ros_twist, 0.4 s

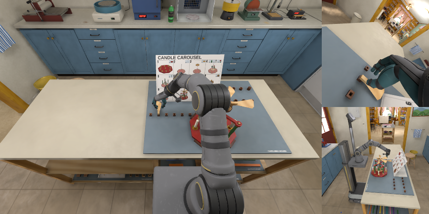R 520 166 88, -6 0 -100, 3 100 0, 21, tips 13 23 105, 20 57 105, 6 57 105. Base. Head 0 52. Camera 16 159 721, 62 0 -78, 0 -100 0

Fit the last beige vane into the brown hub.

twist: {linear: {x: 0.005, y: 0.007, z: -0.021}, angular: {x: -0.01, y: 0.00, z: 0.02}}
gripper: {position: 0.021}
thumb: {thumb_x: 0.000, thumb_y: 0.000, thumb_z: 0.000}
index: {index_x: 0.000, index_y: 0.000, index_z: 0.000}
middle: {middle_x: 0.000, middle_y: 0.000, middle_z: 0.000}
cmd_vel: {linear: {x: 0.000, y: 0.000}, angular: {z: 0.000}}
head: {pan: 0.00, tilt: 0.00}
